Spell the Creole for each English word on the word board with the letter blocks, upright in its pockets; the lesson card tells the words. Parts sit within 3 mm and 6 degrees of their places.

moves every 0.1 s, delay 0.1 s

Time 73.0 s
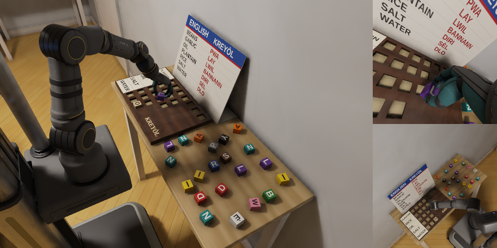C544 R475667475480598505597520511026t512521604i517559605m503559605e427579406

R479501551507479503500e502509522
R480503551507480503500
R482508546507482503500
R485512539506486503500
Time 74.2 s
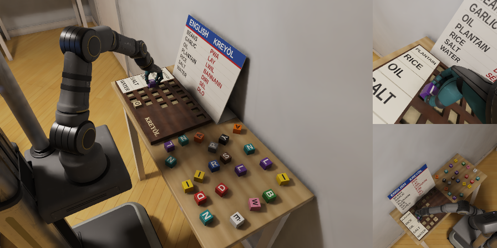C544 R463675502472596507585521548026t512521604i517558605m503559605e430586420

hold
hold
R501499499
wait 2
R501503498500501501500
R501507498499502502500
R502507498
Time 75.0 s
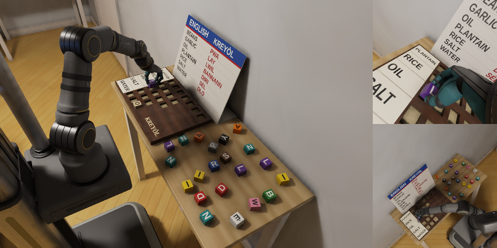C544 R463675502471596507586522547026t512521604i517558605m503559605e431587420

R503505499
R504502499500501500500
R504501499
R502502499499500497500
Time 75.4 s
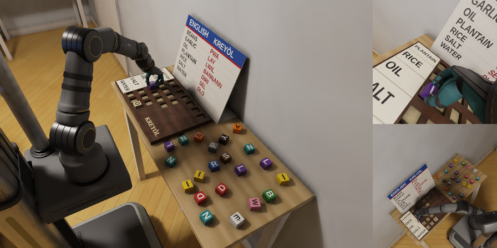C544 R464677502470595507586523545026t512521605i517558605m503559605e431587421

R499503499498500493500
R496505500496500486500
R494506501495500483500
R496504501496500486500
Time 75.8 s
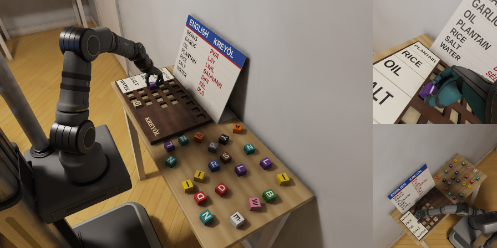C544 R463678502481598504588515545026t512520605i517558605m503559605e425588424

hold
hold
hold
R499502499499500495500t501509498i500495499m500498499
